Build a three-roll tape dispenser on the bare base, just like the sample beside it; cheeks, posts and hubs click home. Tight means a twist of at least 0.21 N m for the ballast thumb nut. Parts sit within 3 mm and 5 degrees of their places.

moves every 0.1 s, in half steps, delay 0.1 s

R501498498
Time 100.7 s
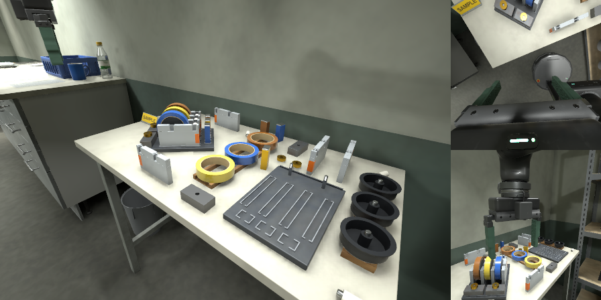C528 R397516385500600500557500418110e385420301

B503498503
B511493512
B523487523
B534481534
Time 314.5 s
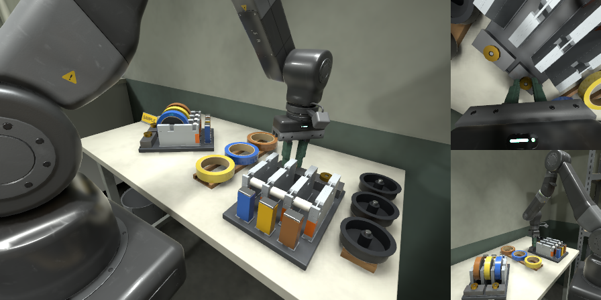C528 R543575362500600500402500482025e494440339

R499494498500524500500
R499494498500524500500
R499494498500518500500
hold
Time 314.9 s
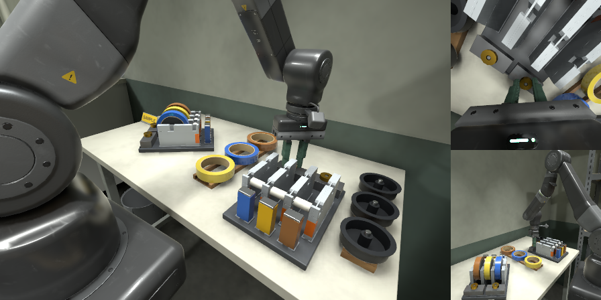C528 R543575362500600500400500495026e494440339

hold
R499496498500504500510
hold
hold
hold
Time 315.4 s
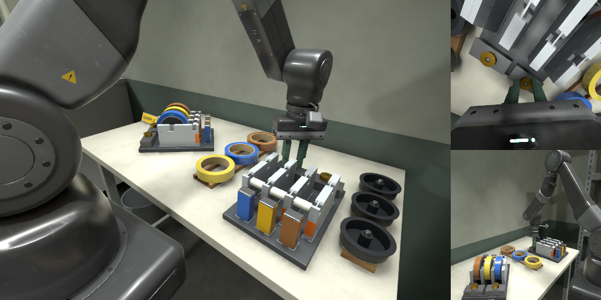C528 R543575362500600500400500497032e494440339

hold
hold
hold
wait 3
R497500500
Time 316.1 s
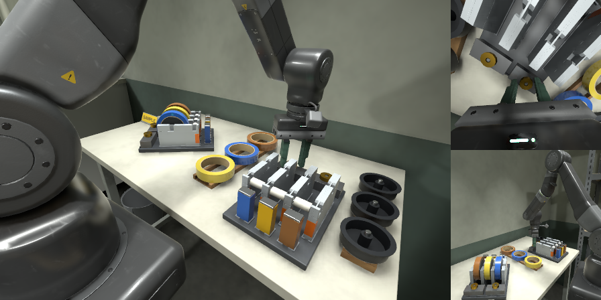C528 R543575362500600500400500498036e494440339

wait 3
R497488500
R499472498
R504448492502496499500
R511434485500488500500
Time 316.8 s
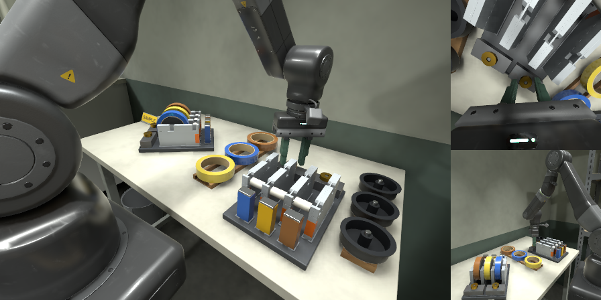C528 R543571362500600500400500498036e492437336

R525432470500472500500
R542442455500458500492
R557464439500446500500
R566488430500436500500
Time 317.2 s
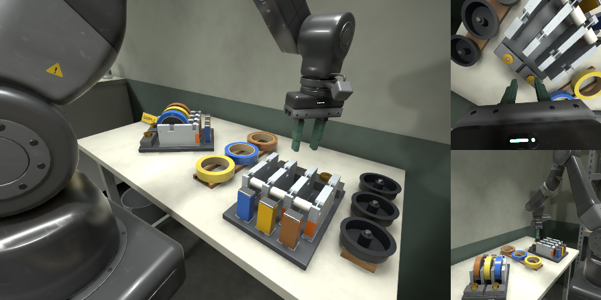C528 R550558354500600501403500474036e491433328

R569504425499430498500
R571510424499428498500
R568516426499432498500
R562526433500438500500
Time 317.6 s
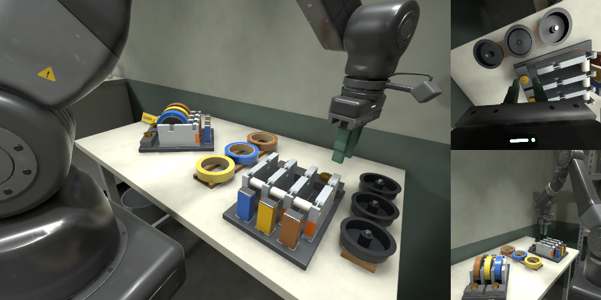C528 R566559339500600500428500430028e501437322

R549534448500450500500
R535540463499464498500
R518534480499478498500
R506524491
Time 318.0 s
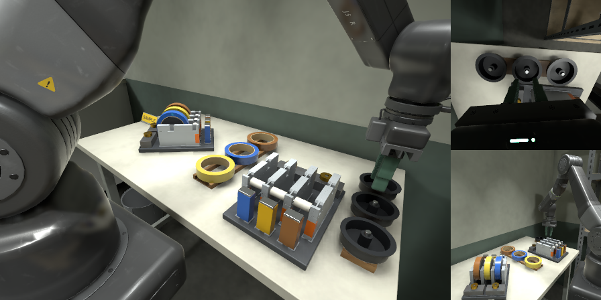C528 R575567328499600500455500411028e511443320

R499510498
R497502500
hold
R497498500
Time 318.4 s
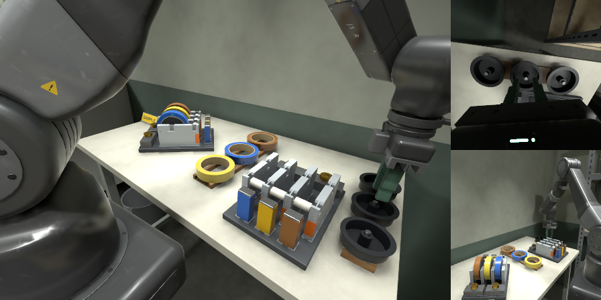C528 R576569328500600500457500410028e512444320

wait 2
R497506500
R497516500
R497528500
R497536500
R497538500499498498500
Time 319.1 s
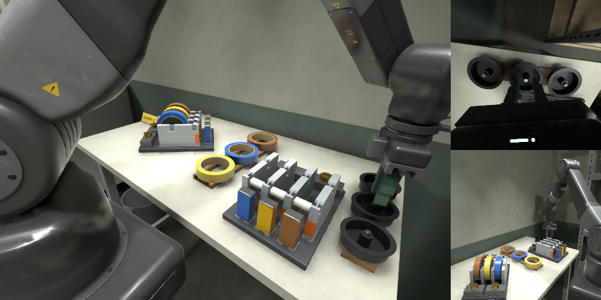C528 R576574328500600500457500410028e514447321

R497532500
R496524498
R497514500
R497504500
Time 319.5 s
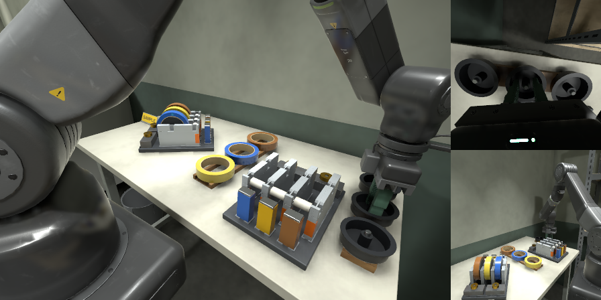C528 R576580328500600500457500410028e517450322

R497500500
R497498500500500500472
hold
hold
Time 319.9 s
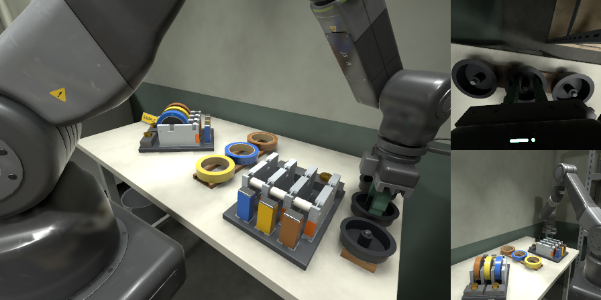C528 R576581328500600500457500410018e517450323

hold
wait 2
R497486500
R497472500
R496448501502498499500
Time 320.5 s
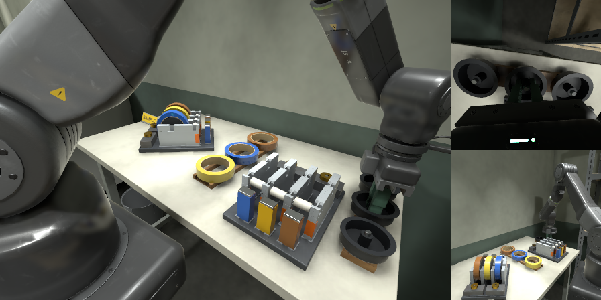C528 R576578328500600500457500410017e516449322

R492430506500494500500
R479418515500486500500
R465420530500474500500
R447438546500458500500
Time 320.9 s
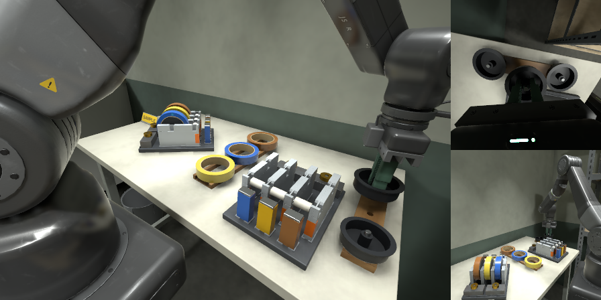C528 R572562331501600500468500405017e505440320

R433460561500446500500
R424480569500440500500
R422492573500436500500
R421498575501434502500
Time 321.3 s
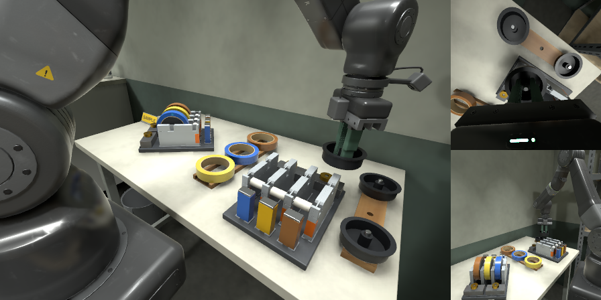C528 R557557346501600500511500401017e493434325

R418498574501434502500
R419500573500436500500
R419500573500436500500
R419500573500434500500
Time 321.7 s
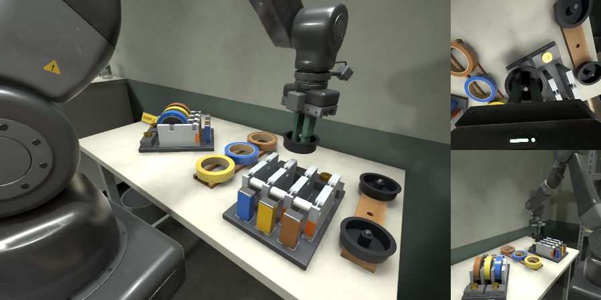C528 R540557362501600500556499417017e484431331

R419500573500434500500
R419500573501436502500
R423504571501438502500
R431516565500442500500
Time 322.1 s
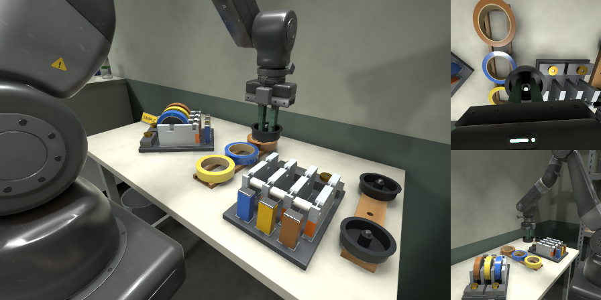C528 R523558378500600500588500453017e475431338

R439530556500450500500
R456542539501464502500
R472546523501478502500
R485538511500488500500
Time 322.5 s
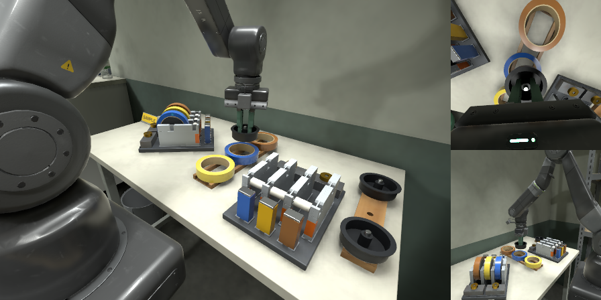C528 R513566387500600500598500480017e473435346

R494526505
R497512500
hold
hold
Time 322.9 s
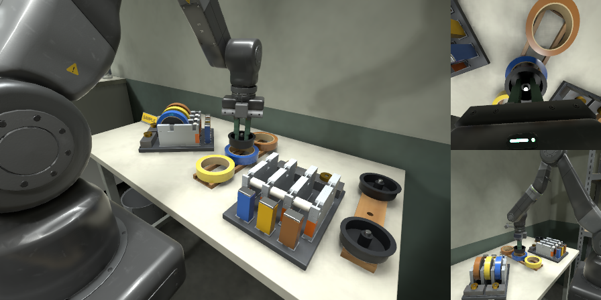C528 R512570388500600500598499482017e473437349

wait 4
R502498499
hold
R500500497
hold
hold
hold
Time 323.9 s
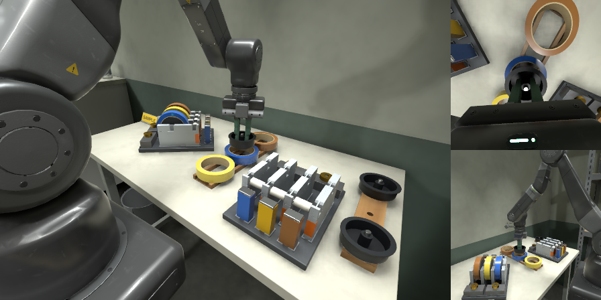C528 R513570388500600500598499482017e474437349

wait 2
R499510498
R500524500501500502500
R500528500
R499522498
R498520497502500499500
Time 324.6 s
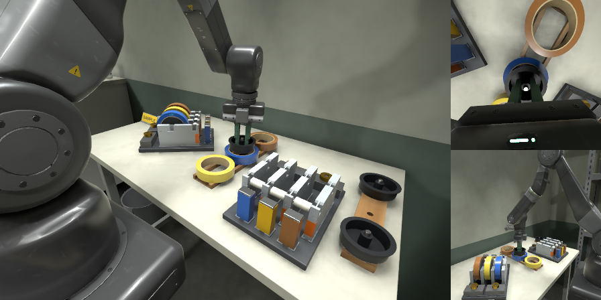C528 R513575388500600500598500482017e476440352

R499520498
R499518498
R500518500
R499520498
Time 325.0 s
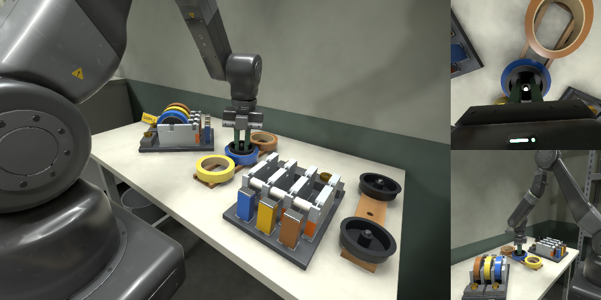C528 R513579388500600501598500482017e477442355

R499520498
R499524498
R499532498
R499534498
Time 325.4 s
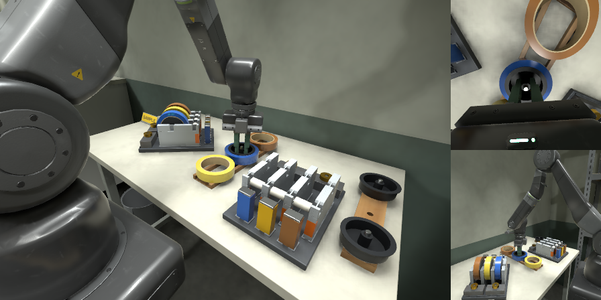C528 R513581388500600501598500482017e478443356

R499530498
R499520498
R499506498
R499494498
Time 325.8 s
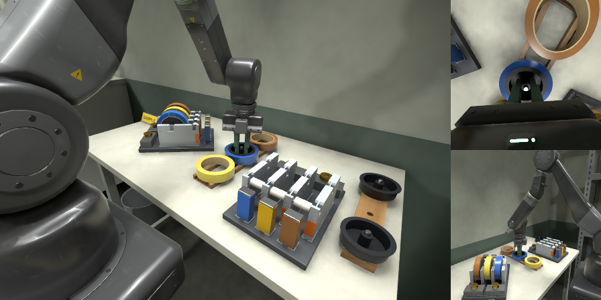C528 R513581388500600501598500482017e477443356

R499484498
R499484498
hold
hold
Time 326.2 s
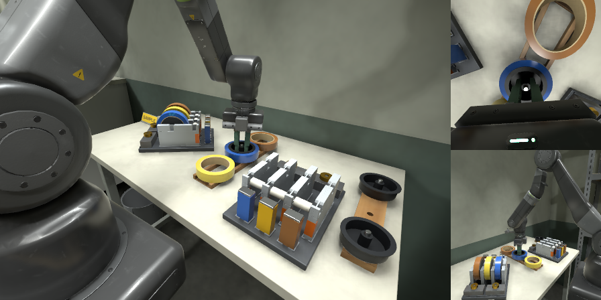C528 R513579388500600501598500482017e477441354

hold
hold
R499506498
R499514498
hold
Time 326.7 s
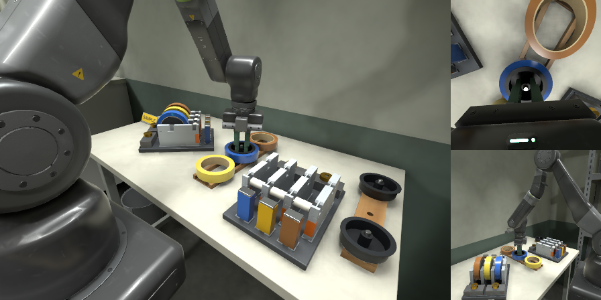C528 R513581388500600500598500482017e477442356

R499502498
hold
hold
R500500500500500500510
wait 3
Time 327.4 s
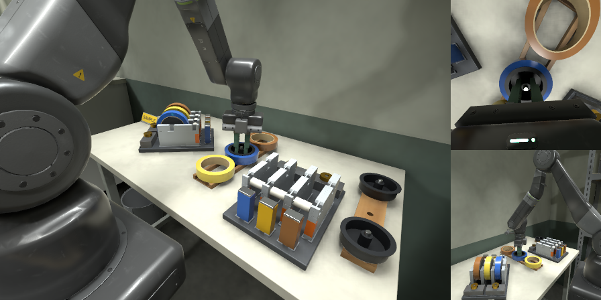C528 R513581388500600501598500482023e477443356

hold
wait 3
R499488498
R499474498498500501500
R499452498494500502500
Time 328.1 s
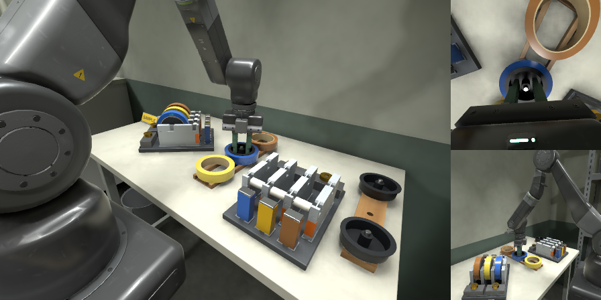C528 R513579388500600500598500482027e477441354

R500438500487500502500
R500436503474500504500
R500446503460500506540
R500464507447500509540
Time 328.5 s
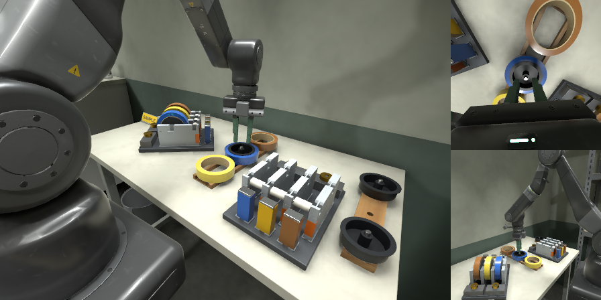C528 R513567388497599486598500482027e474439353

R502480506437500511540
R502494506435500512540
R500504503439500512540
R499518498450500509540
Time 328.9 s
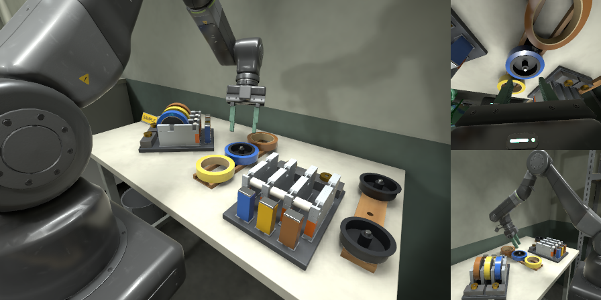C528 R513563390490583445598500482067e478455369

R498528494463500507540
R497528492478500504540
R498522494491500501540
R499512496498500501527
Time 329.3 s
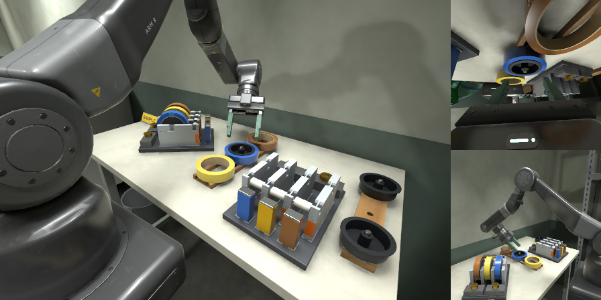C528 R513568389487567427598500482094e480466378

hold
R499500498500500500500
hold
hold
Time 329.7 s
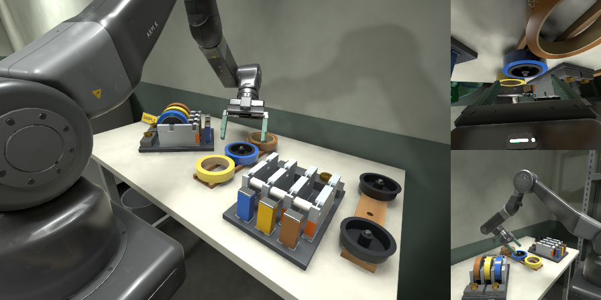C528 R513570389487567427598500482110e480467378

hold
R499506496
R500514493
R499526491
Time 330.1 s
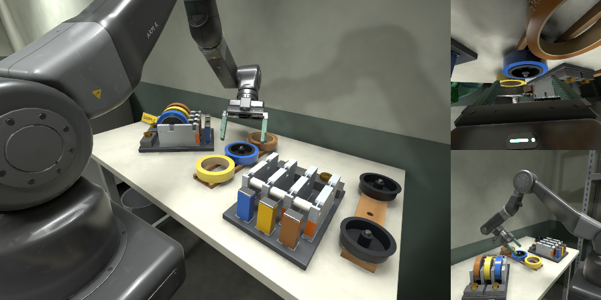C528 R513571389487567427598500482110e480468378

R497534490
R497536490
R497532490
R499524491
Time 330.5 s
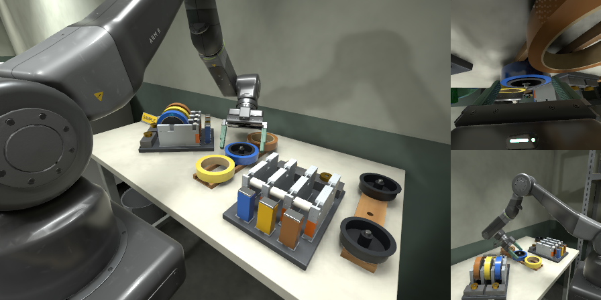C528 R512579387487567427598500482110e481471380

R498514494
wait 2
R499498498500500500460
R500498497500500500460
R500500497500500500460
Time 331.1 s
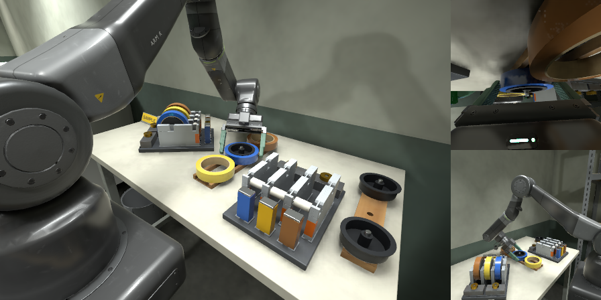C528 R512580386487567427598500482110e482472381

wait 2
R499498498500500500490
R499498498500500500490
R500498500500500500490
hold
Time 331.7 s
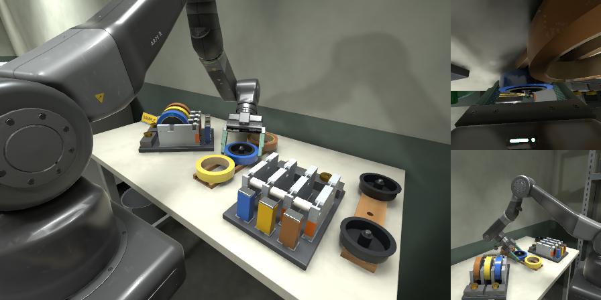C528 R512581386486567427598500482102e482473381

hold
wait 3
R499488498
R498472497
R501450494504500499500
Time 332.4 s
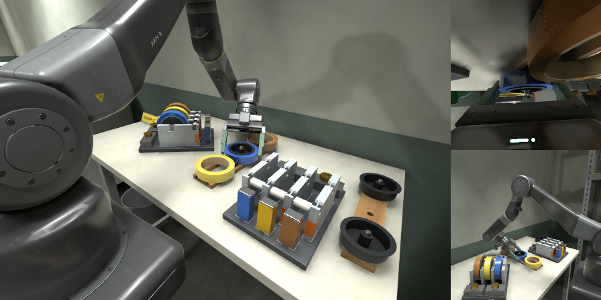C528 R512579386486567427598500482102e481471380

R503434490510498500500
R509422481518496502500
R513422471530492503500
R518434460543488508500
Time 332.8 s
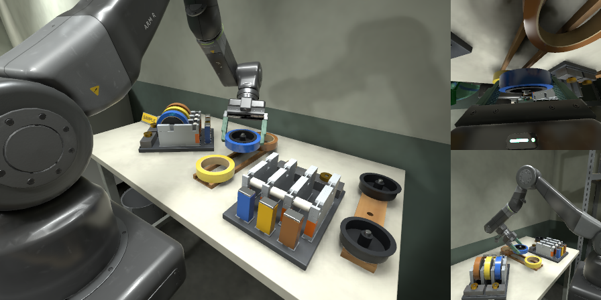C528 R513565384488574434599502484102e479454368

R522448452551486513500
R525460450556484516500
R523466449557480521500
R521468448556478523500
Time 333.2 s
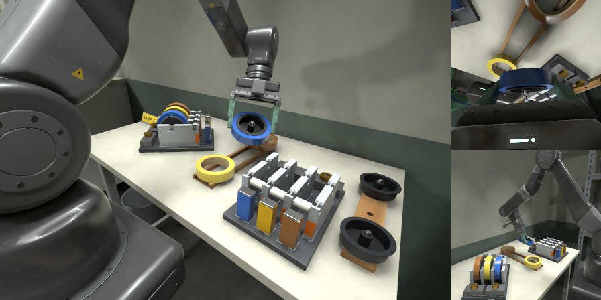C528 R518555374484592465599516499102e479436345

R519468447554476527500
R519466447552474531500
R517464446551472533500
R516464444550468535500
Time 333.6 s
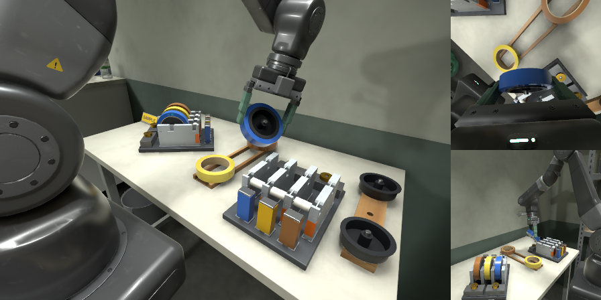C528 R523548363467594499591532526102e483430327

R513466443549466536500
R513478446543466536500
R513494449537468535500
R509516461528476529500
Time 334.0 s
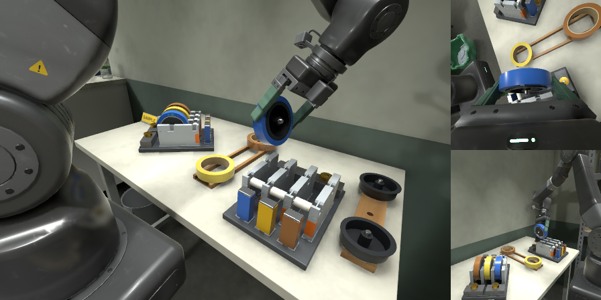C528 R526543351442579518571539559102e496434321

R505532472518484519500
R499532486509490509500
R498522494504494502500
R496512498
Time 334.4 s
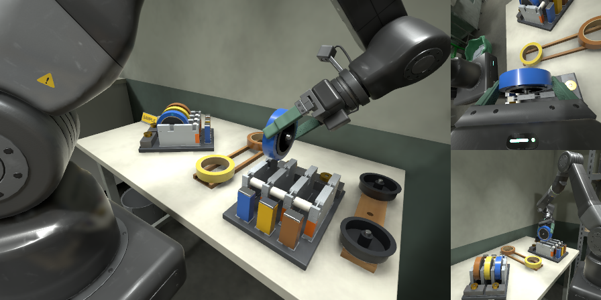C528 R527549346430568520559539571102e506440321

R496502498500500500500
R497498500
hold
hold
hold
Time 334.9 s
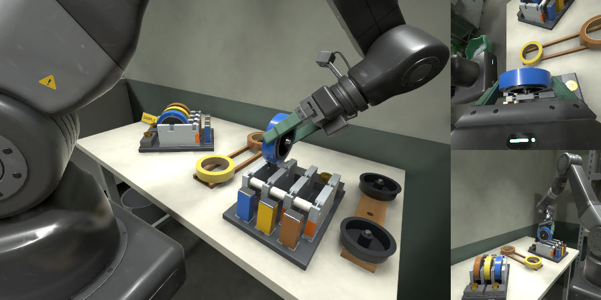C528 R527550346430568520559539571102e506440321

hold
hold
R496498501
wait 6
R497502500
R497508500
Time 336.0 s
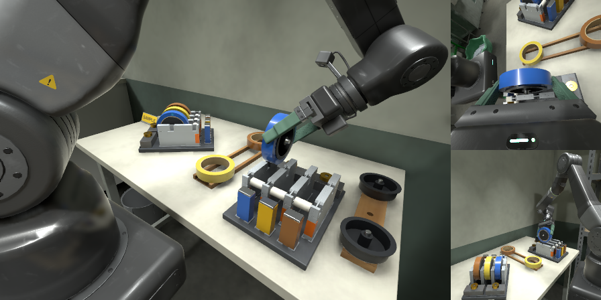C528 R527550346430568520559539571102e506441322

R497516500
R497522500
R497528500
R497532500
